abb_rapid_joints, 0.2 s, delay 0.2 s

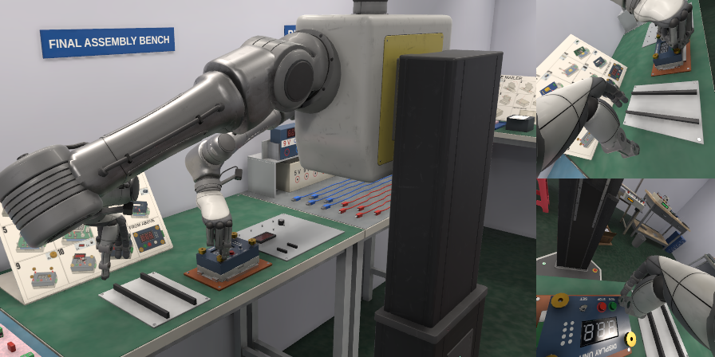R joints 67 24 -89 105 99 -57 -64, 387 67 877, 0 -1 -100, -85 53 0, 0, tips 18 45 131, 19 63 134, 7 49 68, -11 47 60. L joints 8 73 -40 128 55 -40 2, 461 313 915, 0 0 -100, -64 77 0, 84, tips 11 -1 133, 26 -101 135, 7 -101 135, -11 -43 71. Torso joints 845. Base. Camera -497 898 1418, 64 -72 -28, -75 -66 0
T_ROB_R: MoveAbsJ [66.7,23.9,-89.0,104.7,99.1,-56.9,-64.5], vmax, fine, tool0;
T_ROB_R: g_MoveTo 0.0;
T_ROB_R: Set_thumb [18.0,45.4,130.9];
T_ROB_R: Set_index [19.1,62.7,133.7];
T_ROB_R: Set_middle [7.4,48.8,67.9];
T_ROB_R: Set_ring [-11.1,47.0,60.2];
T_ROB_L: MoveAbsJ [8.3,72.9,-39.8,127.8,55.5,-40.3,1.8], vmax, fine, tool0;
T_ROB_L: g_MoveTo 83.6;
T_ROB_L: Set_thumb [10.5,-1.1,133.4];
T_ROB_L: Set_index [26.1,-100.9,135.2];
T_ROB_L: Set_middle [7.3,-100.9,135.3];
T_ROB_L: Set_ring [-10.7,-43.3,71.4];
Set_torso [844.9];
Set_base [0.0,0.0,0.0];

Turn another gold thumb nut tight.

T_ROB_R: MoveAbsJ [66.7,23.9,-89.0,104.6,99.1,-56.9,-64.5], vmax, fine, tool0;
T_ROB_R: Set_thumb [22.0,80.4,109.9];
T_ROB_R: Set_index [26.0,23.6,109.2];
T_ROB_R: Set_middle [7.4,48.9,67.9];
T_ROB_R: Set_ring [-11.2,47.1,60.2];
T_ROB_L: MoveAbsJ [8.3,73.0,-39.7,127.9,55.6,-40.2,1.7], vmax, fine, tool0;
T_ROB_L: g_MoveTo 84.0;
T_ROB_L: Set_thumb [10.7,-1.2,133.5];
T_ROB_L: Set_index [26.0,-100.6,135.2];
T_ROB_L: Set_middle [7.3,-101.1,135.3];
T_ROB_L: Set_ring [-10.7,-43.3,71.5];
Set_base [0.2,0.0,0.0];
